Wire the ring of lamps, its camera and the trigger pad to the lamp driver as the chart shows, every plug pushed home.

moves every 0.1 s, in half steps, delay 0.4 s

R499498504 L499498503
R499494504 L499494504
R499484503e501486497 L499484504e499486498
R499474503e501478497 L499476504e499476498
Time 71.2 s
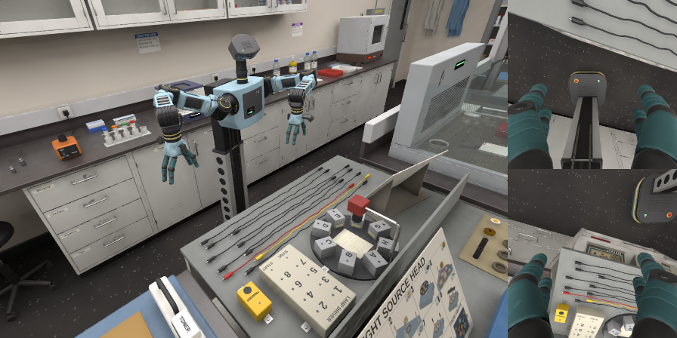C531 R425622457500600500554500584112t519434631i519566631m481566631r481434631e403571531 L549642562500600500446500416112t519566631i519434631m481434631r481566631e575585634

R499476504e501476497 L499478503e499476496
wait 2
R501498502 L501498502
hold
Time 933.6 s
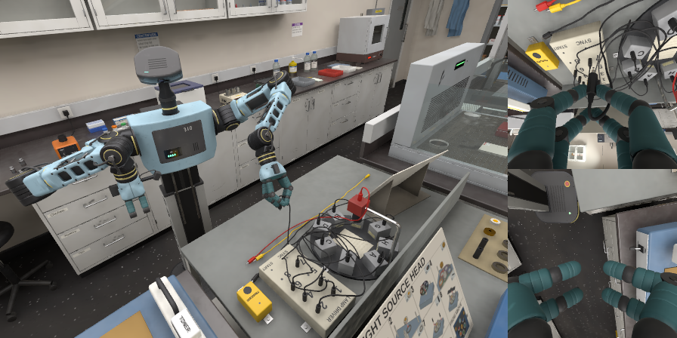C531 R405626403500600500551500414022t519481609i519519609m481519609r481481609e333596403 L517630413527578443590500543006t519510629i519488630m481496632r481505632e526562513

L528526440500494500500e510550444
L531528435500494500500e509554444
L531528437497494499500
L530528439497494499500
L528528440497494499500
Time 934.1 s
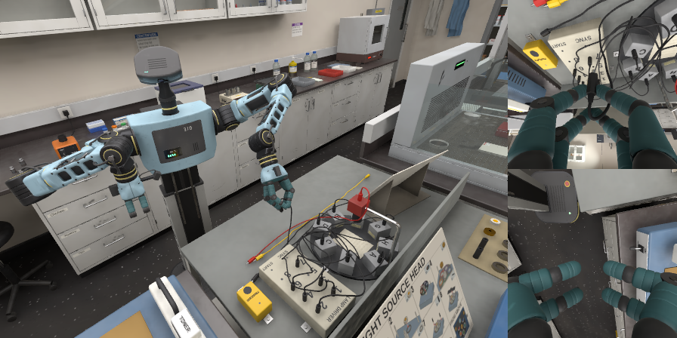C531 R405626403500600500551500414022t519481609i519519609m481519609r481481609e333596403 L518631410528578444590500544006t519510629i519488630m481496632r481505632e526565510

L527528442
L528532444497496499500
L526534447
L525536449498496501500
L523534454
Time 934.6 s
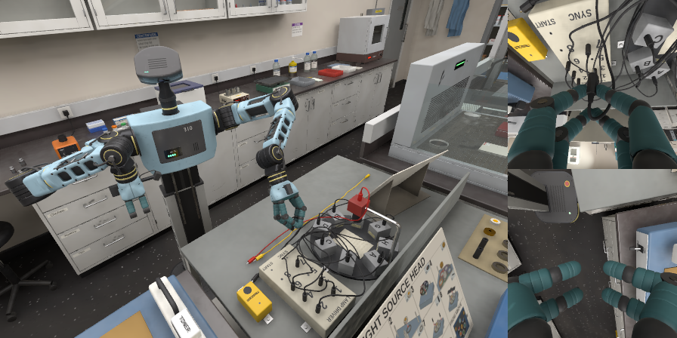C531 R405626403500600500551500414022t519481609i519519609m481519609r481481609e333596404 L526638395531578445587500548006t519510629i519488630m481496632r481505632e526574497

L515524470
hold
hold
L501498504499500498500
hold
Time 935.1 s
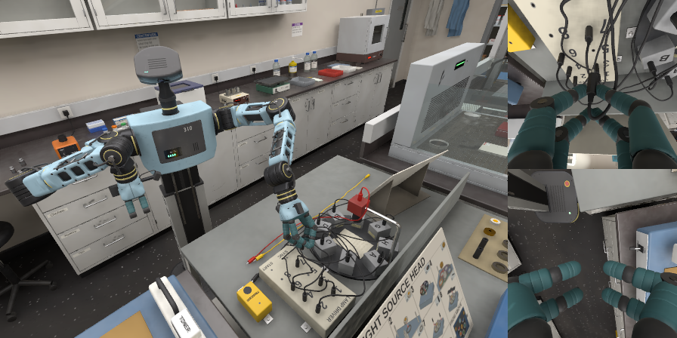C531 R405626403500600500551500414022t519481609i519519609m481519609r481481609e333596404 L532646382532578446586500551006t519510629i519488630m481496632r481505632e522581486

L501496502
L496488501
L494480500e492486496
L487482494e488490489
L485490486
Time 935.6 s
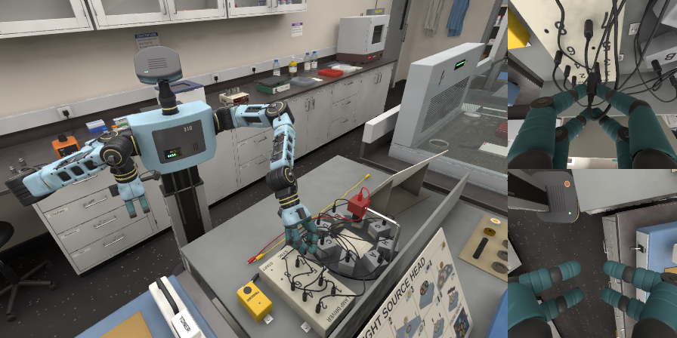C531 R405626403500600500551500414022t519481609i519519609m481519609r481481609e333596404 L533647380532578446586500551006t519510629i519488630m481496632r481505632e521582484

L485504482
L489516480
L497526484
L500530487
L504534492
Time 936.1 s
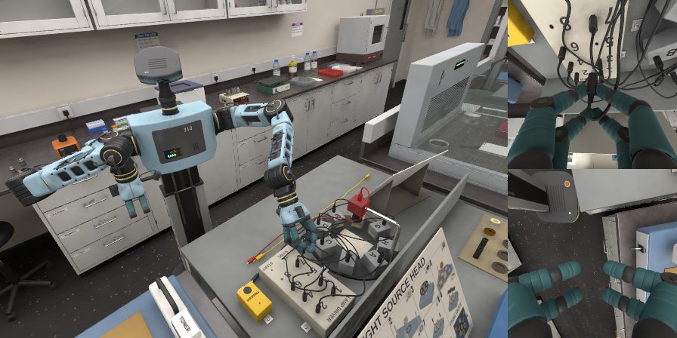C531 R405626403500600500551500414022t519481609i519519609m481519609r481481609e333596404 L531645379532578446586500551006t519510629i519488630m481496632r481505632e519581482

L503536497
L503536501
L503534503
L504532507
L508528510
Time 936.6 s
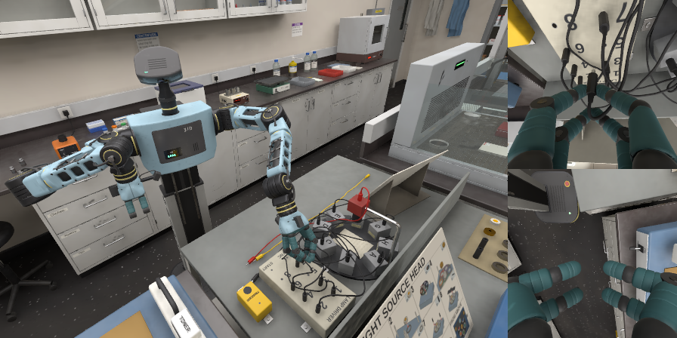C531 R405626403500600500551500414022t519481609i519519609m481519609r481481609e333596404 L531651375532578446586500551006t519510629i519488630m481496632r481505632e516585478

L511522513
L514516516
L518510517
L518508517e506502504
L513504513e503500503
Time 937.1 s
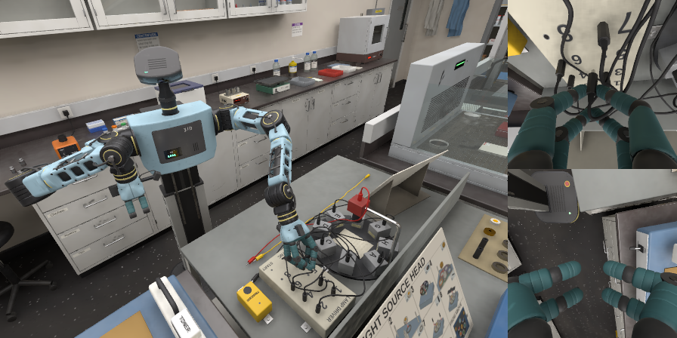C531 R405626403500600500551500414022t519481609i519519609m481519609r481481609e333596404 L532659375532578446586500551006t519510629i519488630m481496632r481505632e517590477

Le499500498
hold
L499500504
hold
L501500504498500501500
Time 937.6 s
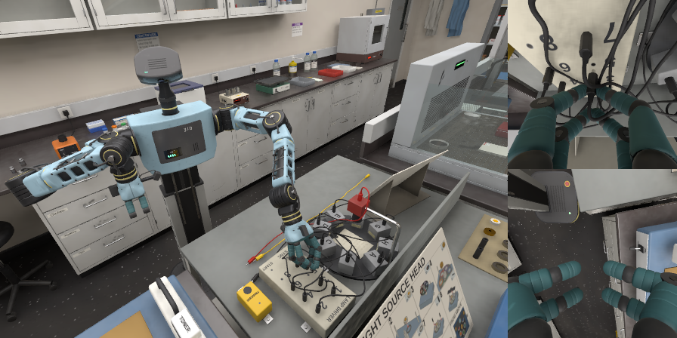C531 R405626403500600500551500414022t519481609i519519609m481519609r481481609e333596404 L535661377532578446586500551006t519510629i519488630m481496632r481505632e518590479

L501504504497500503500
L502510506494500506500
L502512506491500510500
L504512505491500510500
L505510503494500506500
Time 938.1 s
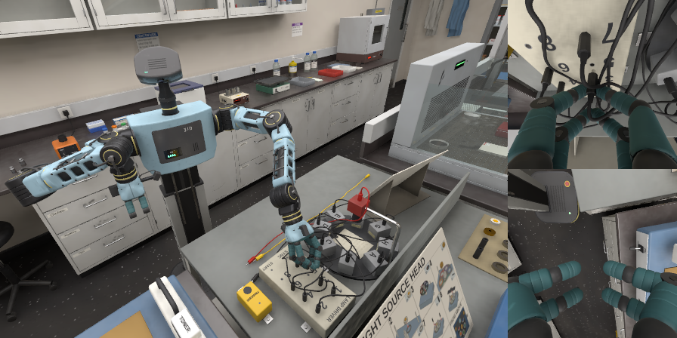C531 R405626403500600500551500414022t519481609i519519609m481519609r481481609e333596404 L536662378532577445586501551006t519510629i519488630m481496632r481505632e518590479

L504508499
L503506497
L503504495
L503504495
L503506495
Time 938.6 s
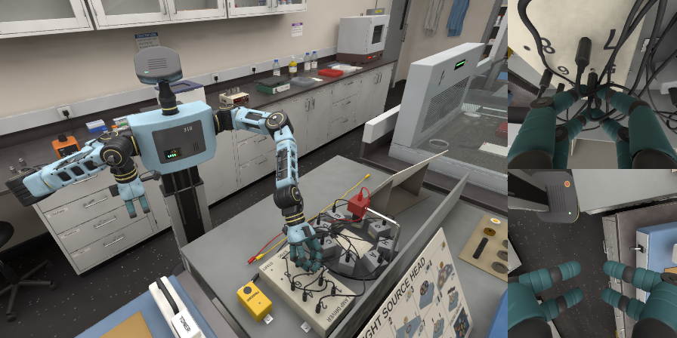C531 R405626403500600500551500414022t519481609i519519609m481519609r481481609e333596404 L536664378528576441586508551006t519510629i519488630m481496632r481505632e520592481

L502508499
L501508502
L501508504
L499510504
L499510504
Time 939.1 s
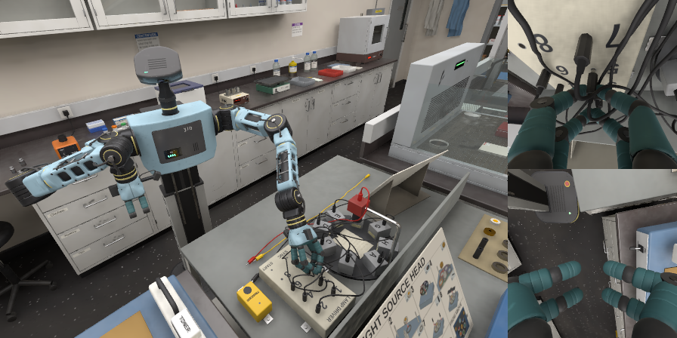C531 R405626403500600500551500414022t519481609i519519609m481519609r481481609e333596404 L537666376528576441586508551006t519510629i519488630m481496632r481505632e519594480

L500510506
hold
hold
hold
L501512502
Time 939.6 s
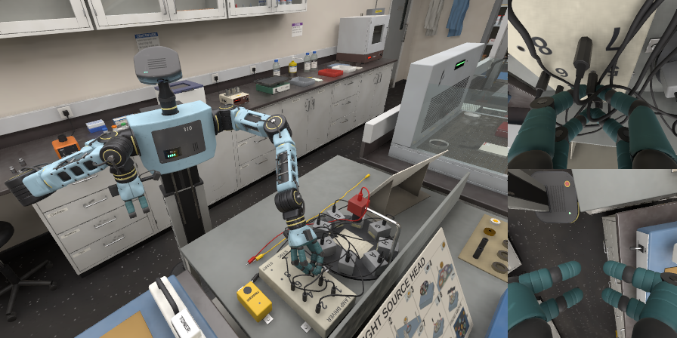C531 R405626403500600500551500414022t519481609i519519609m481519609r481481609e333596403 L537666376528576441586508551006t519510629i519488630m481496632r481505632e519595479

L503518501
L503522501
L503524501
hold
hold
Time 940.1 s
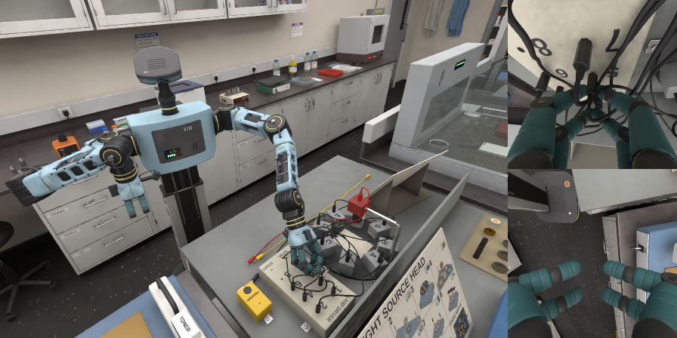C531 R405626403500600500551500414022t519481609i519519609m481519609r481481609e333596403 L537667376528576441586508551006t518510629i519488630m481496632r481505632e519595479

L501510504
L501506504
L500502506
L500496506
L500496506
L500496506
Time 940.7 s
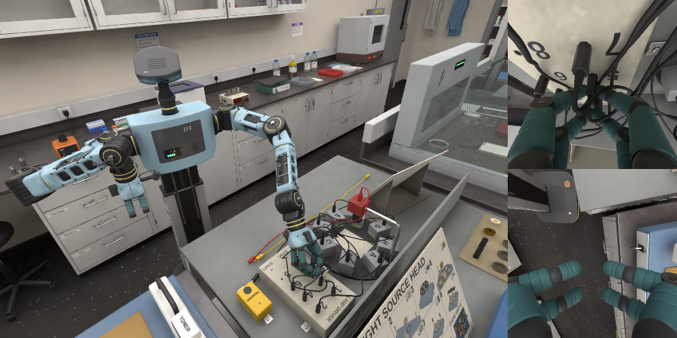C531 R405626403500600500551500414022t519481609i519519609m481519609r481481609e333596403 L537668376528576441586508551006t518510629i519488630m481496632r481505632e518596479

hold
hold
L499496504
hold
hold
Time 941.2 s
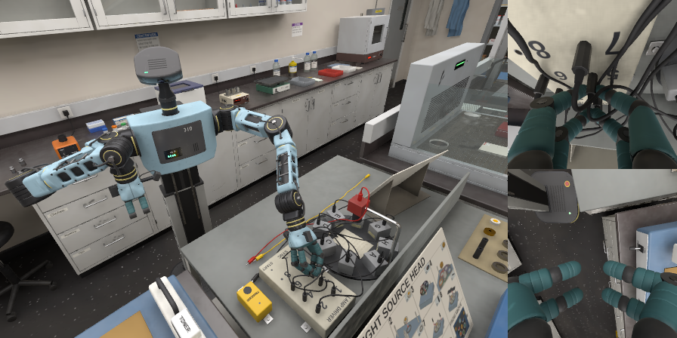C531 R405626402500600500551500414022t519481609i519519609m481519609r481481609e333596404 L537668376528576441586508551006t519510629i519488630m481496632r481505632e519595480

Lt500480489i500533479m500535472r500466473
L499498504t500494497i500515492m500514489r500486489
Lt500512501i500492499m500486498r500513498
Lt500519502i500484501m500475500r500523500
Lt500520501i500482501m500477501
L500500506t500516501i500487501r500515501
L499500509t500510500i500495500
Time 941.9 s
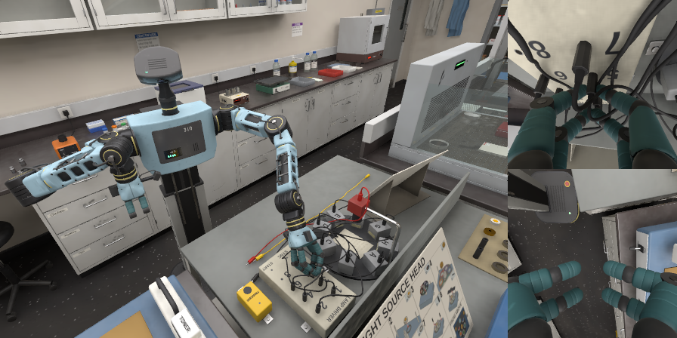C531 R405626403500600500551500414022t519481609i519519609m481519609r481481609e333596404 L537668376528576441586508551008t519511629i519487630m481495631r481506631e519595480

L496498512r500505500
L493494517i500501500m500502500r500499500
L491488522t500493499i500508499m500510498r500490498
L491476529t500486498i500518496m500519495r500481495e520490527
L488466534t500480495i500526491m500526490r500474490e523486530
